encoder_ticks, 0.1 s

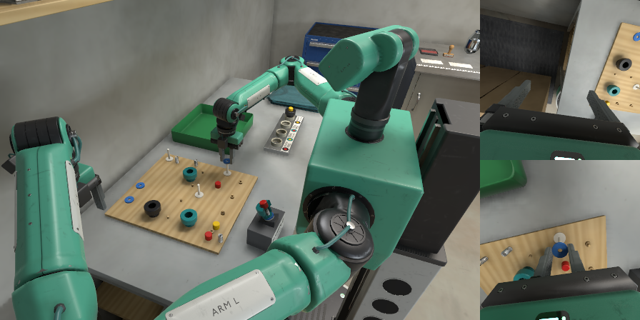R joints 93 53 -99 123 -92 84 -17, 473 -222 85, -1 -1 -100, -100 6 1, 29. L joints 104 57 -85 100 -80 105 -136, 571 340 278, 1 0 -100, 0 -100 0, 110. Torso joints 548. Camera 118 619 767, 27 -75 -60, -94 -35 2
3107,2653,920,3448,1000,3003,1856,29,3231,2698,1086,3184,1139,3242,504,110,548

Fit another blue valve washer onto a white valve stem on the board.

3102,2653,917,3446,994,2999,1855,27,3231,2698,1086,3184,1139,3242,504,110,548
